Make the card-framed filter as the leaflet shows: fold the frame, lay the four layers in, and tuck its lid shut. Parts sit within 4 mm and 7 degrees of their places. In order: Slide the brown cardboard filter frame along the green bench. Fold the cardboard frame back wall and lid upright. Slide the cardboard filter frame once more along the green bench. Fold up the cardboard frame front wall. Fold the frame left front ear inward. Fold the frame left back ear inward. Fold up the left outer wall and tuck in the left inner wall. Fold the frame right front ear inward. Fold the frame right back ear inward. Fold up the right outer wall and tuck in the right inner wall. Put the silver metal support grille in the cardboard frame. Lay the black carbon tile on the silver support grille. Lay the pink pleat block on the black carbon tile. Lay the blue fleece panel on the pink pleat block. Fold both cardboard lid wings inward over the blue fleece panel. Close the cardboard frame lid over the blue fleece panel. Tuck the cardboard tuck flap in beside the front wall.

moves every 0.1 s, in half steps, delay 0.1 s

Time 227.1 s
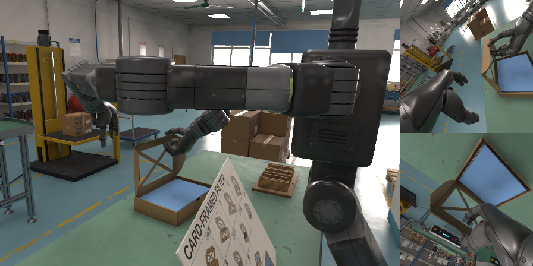C513 R475565497415503552502600498029t514528624i524572626m507572625r490540566l479539559e544516536 L433555458502599512498512401080t515501624i524406625m506406625r490460566l479461560e478508369

R536474492462520476500t501487500i500509499m500509500
R526482504460530486500t500485500i500513499m500514500
R518486512456540494500t500483500i500516500m500516500
R514486520454544498500t500485500i500514500m500514500
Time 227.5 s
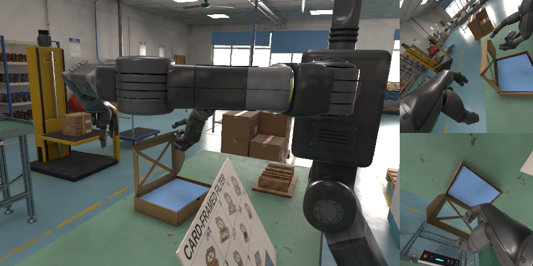C513 R482561495424531557518595473051t515514624i524580625m507581625r490540566l479539559e547514539 L433555458502599512498512401080t515501624i524406625m506406625r490460566l479461560e478508369

R510484524454546500500
R508484526454546502500e528506524
R508482526454546502500
R506480530456546502500
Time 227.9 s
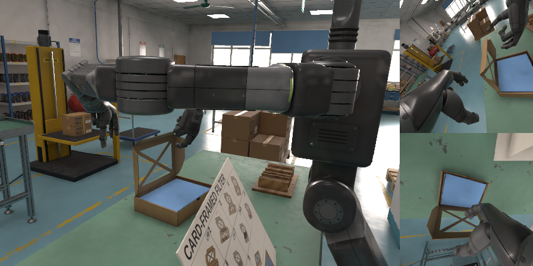C513 R485559499443551565506581442080t515500624i524594625m507594625r490540566l479539559e552516543 L433555458502599512498512401080t515501624i524406625m506406625r490460566l479461560e478508369

R506480534456546502500
R506480536454546502500
R506478540454546502500
R504478542454546502500
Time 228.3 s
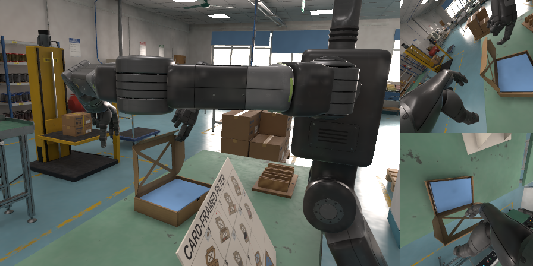C513 R486557505462570561483560422080t515499624i524594625m507594625r490540566l479539559e559518549 L433556458502599512498512401080t515501624i524406625m506406625r490460566l479461560e478508369

R504478546456546502500
R504480546456546502500
R506480550456546502500
R506480554456546502500
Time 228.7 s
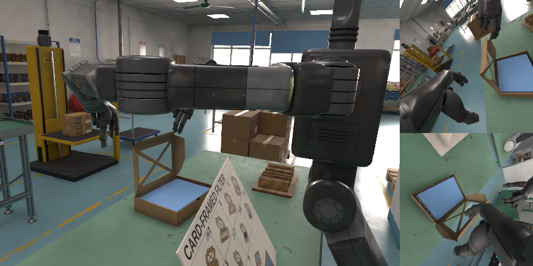C513 R487553515480588544454531417080t515499624i524594625m507594625r490540566l479539559e570521555 L433555458502599512498512401080t515501624i524406625m506406625r490460566l479461560e478508369

R508480558456546502500
R508482558456544502500
R510484560454546502500
R508488560456544502500
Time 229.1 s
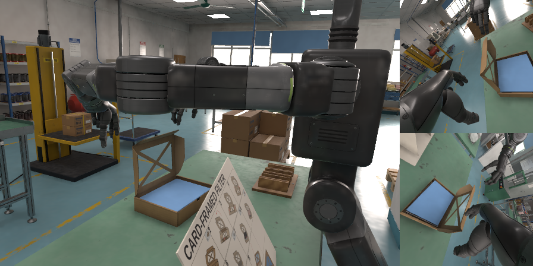C513 R489550525489597520430507429080t515499624i524594625m507594625r490540566l479539559e580523559 L433555458502599512498512401080t515501624i524406625m506406625r490460566l479461560e478508369

R502496558460540502500
R486510546468532502500
R462532530478524500500e490514494
R452540514488514500500
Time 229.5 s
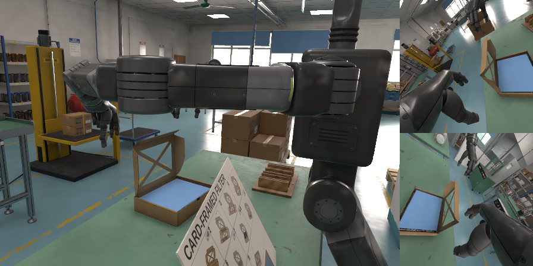C513 R488551534491600497414490450080t515499624i524594625m507594625r490540566l479539559e584526560 L434555458502599512498512401080t515501624i524406625m506406625r490460566l479461560e478508369

R466528504
hold
hold
hold
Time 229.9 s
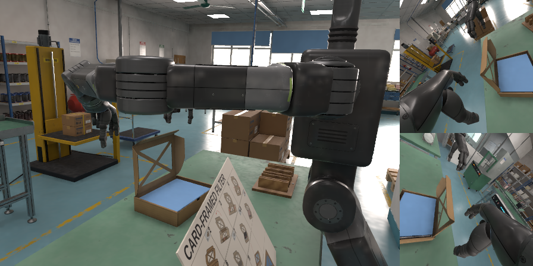C513 R481556536491599494412489454080t515499624i524594625m507594625r490540566l479539559e582527558 L433556458502599512498512401080t515501624i524406625m506406625r490460566l479461560e478508368

hold
hold
hold
hold
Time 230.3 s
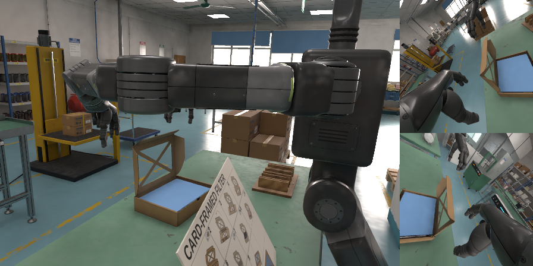C513 R482556536491599494412489453080t515499624i524594625m507594625r490540566l479539559e582527558 L433555458502599512498512401080t515501624i524406625m506406625r490460566l479461560e478508369

R502496496
R500496496
R500496496
L502498498
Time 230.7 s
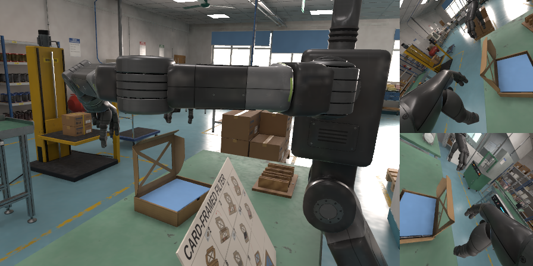C513 R482555535491599494412489453080t515499624i524594625m507594625r490540566l479539559e581527558 L433555458502599512498512401080t515501624i524406625m506406625r490460566l479461560e478508369

hold
hold
R494512478498500504500 L528498528
R484528460496500506500 L552500556
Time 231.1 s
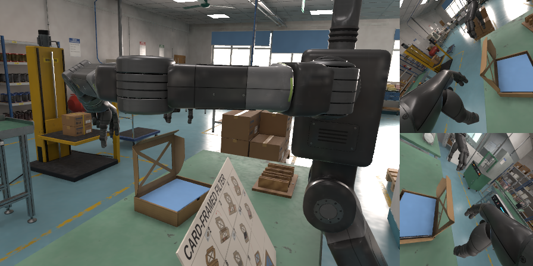C513 R481556534490599494412488454080t515499624i524594625m507594625r490540566l479539559e581528558 L434556459502599512498512401080t515501624i524406625m506406625r490460566l479461560e478508369

R478544452 L564510578502502502500
R478550462 L554522576e496504540
R488554474 L544540568e496512546
R498552486 L530550552e498520540
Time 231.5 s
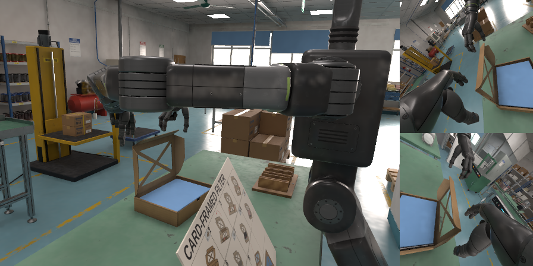C513 R477566527489599492413486454080t515499624i524594625m507594625r490540566l479539559e578534556 L445560474501599513497513401080t515501624i524406625m506406625r490460566l479461560e477509376

R504532494 L520556530e500528526
R504516494 L514558510e502530510
R498498490 L512536506
R492498480 L514514510
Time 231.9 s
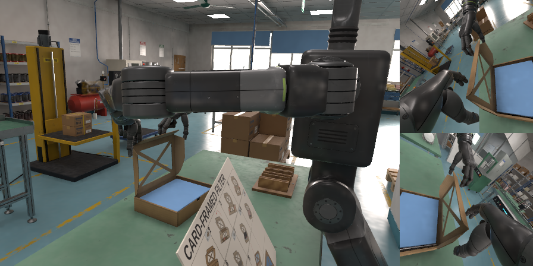C513 R477570526488599492412486454080t515499624i524594625m507594625r490540566l479539559e579535555 L448570478501599513497513401080t515501624i524406625m506406625r490460566l479461560e477513379

R490498474 L516500518
R490496476 L518498518
R490496476 L518498520
R494498474 L520498516502500500500
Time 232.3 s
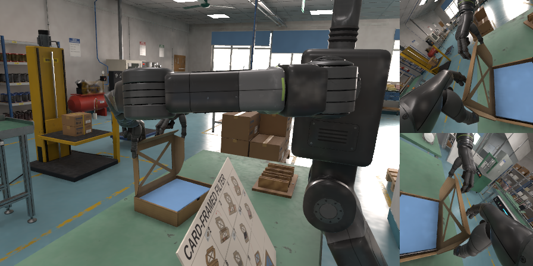C513 R475570521488599492413486454081t515498624i524594625m507594625r490540566l479539559e576536554 L451571482501599513497513401081t515501624i524406625m506406625r490460566l479461560e477514382

R512502472496498506500 L530502500508502498500
R534508472494494510500t500502500 L540508480512504498500
R548514472492492512500 L546514468516506498500t501498500e504520444
R550516470492492514500t500502501 L546514466516508498500
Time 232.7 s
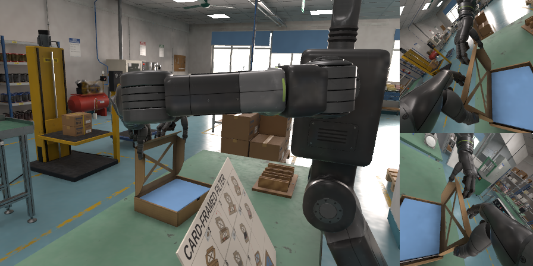C513 R478572517484598490414481452081t515498624i524594625m507594625r490540566l479539559e579537554 L456572482502598518495518402081t515502624i524406625m506406625r490460566l479461560e477515379

R546520472490492514500 L544520468516508496500
R544524474490492512500t501502501 L542524468516510496500
R544526474490490512500 L542528470514510496500
R540526476492490510500 L538524472514510498500
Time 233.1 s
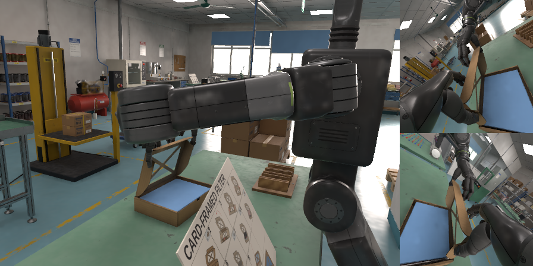C513 R488576511476595482420470448081t515499625i524594625m507594625r490540566l479539559e592542556 L466577475506596529489529405080t515501624i524405625m506406625r490460566l479461560e480523366

R528516484494492508500t501502500 L526516482510508498500
R512506492t501502500
Li500501500
Rt501502500
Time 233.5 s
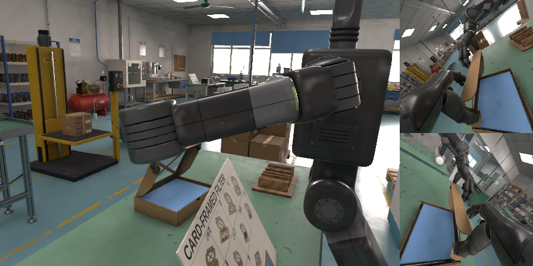C513 R491578509473594478423466447080t515499625i524594625m507594625r490540566l479539559e595543556 L469579473507594533486534407080t515501624i523405625m506406625r490460566l479461560e481527363

L502498498t500498501
hold
hold
Li501501500
hold
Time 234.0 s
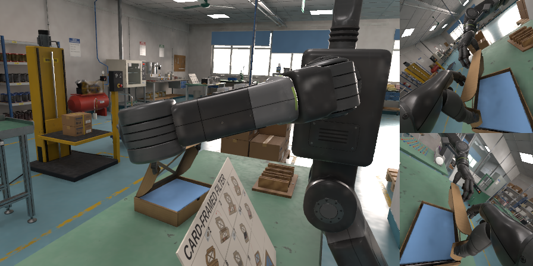C513 R491579509473594478423466447080t515500624i524594625m507594625r490540566l479539559e595543556 L469579473507594533486534407080t515501625i523405625m506406625r490460566l479461560e481527363

Rt501501500 L502500498
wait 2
R512504492500496500500t500501500 L512504490502502500500t501499499
R522510486498494502500 L520510484504504498500i500502501
R528518484496492504500 L526516480506508498500
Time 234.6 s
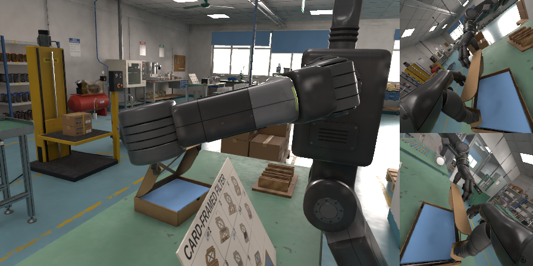C513 R492580508474594477424465445080t515499624i524594625m507594625r490540566l479539559e597544556 L470580472508594534485535407080t515500624i524405625m506406625r490460566l479461560e482528361

R526520484496492506500 L526520482506510498500
R524522486496490506500 L524524482506510498500
R524520490496490504500 L522522484504510500500e508520492
R534502508500492502500e526490508 L516514490492514504500t500499501e496494508
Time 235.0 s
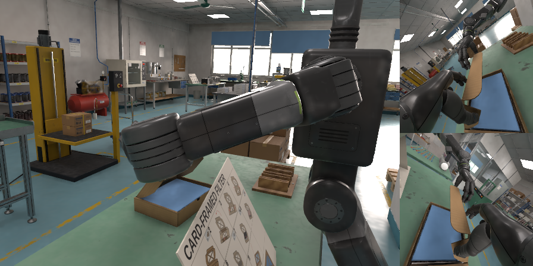C513 R497583506472592473428461442080t515499624i524594625m507594625r490540566l479539559e600545555 L475584469511592536481538410080t515500624i524405626m506406625r490460566l479461560e484532359

R544482522506494500500e536468518 L512504494480518512500t500500501e482466526
R552472508516494498500 L508496498470520518500
R552478476524492496500t500499500 L508494498466522520500
R550482446532488494500 L510494500466522518500i500503500
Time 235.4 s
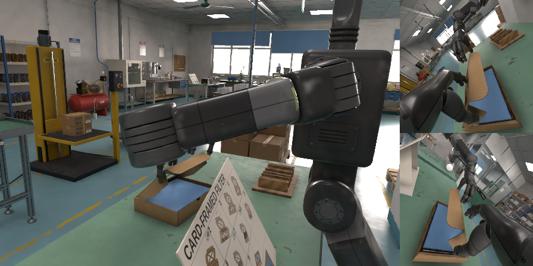C513 R506581507474594480431467435080t515500624i524594625m507594625r490540566l479539559e607540558 L477585468506598519465520408080t515500625i524406626m506406625r490460566l479461560e481525364

R548486432534488494500 L510496500468520518500
R548486424536488494500 L512498500470518518500
R548488424536488494500 L514500502474514514500
R548490424536488496500 L522508508482506508500i500501499
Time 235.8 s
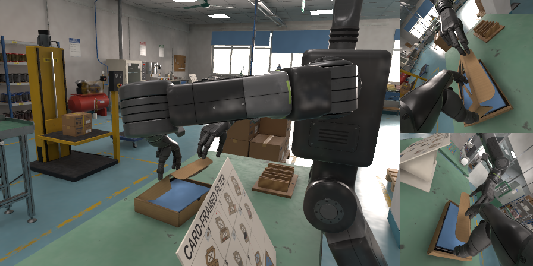C513 R516579494478598501436486424080t515499624i524594625m507594625r490540566l479539559e602539559 L478585468496600499454498411079t515500625i523407626m506406625r490460566l479461560e478518374

R544496430534490498500 L530516512492496502500i501500499
R538510438532492500500 L536522512500490498500e500502512
R530530452528492504500 L536524512502488496500i501497500e500502510
R520556466524494508500 L534526512500486496500i501497500
